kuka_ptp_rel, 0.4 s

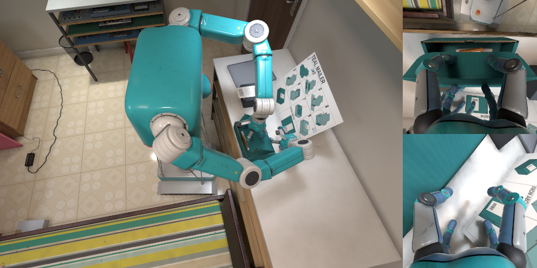R joints 50 17 -35 51 81 -77 10, 531 -72 57, -12 64 -76, 98 18 0, 83, tips 0 -48 123, 48 0 123, 0 49 123, -49 0 123. L joints 96 8 -96 81 96 -67 58, 375 -77 131, 1 0 -100, -84 54 -1, 75, tips 0 45 123, 44 0 123, 0 -44 123, -43 0 123. Torso joints 494. Base. Camera 135 -542 1014, -1 46 -89, 100 0 -1

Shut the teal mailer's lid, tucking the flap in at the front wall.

R: PTP_REL {A1 -0.07, A2 0.13, A3 0.01, A4 0.38, A5 0.00, A6 -0.07, A7 0.22}
R: GRIP(86.1)
R: SET_thumb({thumb_x 0.0, thumb_y -1.1, thumb_z -0.5})
L: PTP_REL {A1 -3.62, A2 -1.22, A3 2.88, A4 2.45, A5 -10.22, A6 -4.68, A7 5.73}
L: GRIP(81.4)
L: SET_thumb({thumb_x 0.0, thumb_y 1.3, thumb_z 0.3})
L: SET_index({index_x 2.4, index_y 0.5, index_z -0.1})
L: SET_ring({ring_x -1.5, ring_y 0.0, ring_z 0.0})
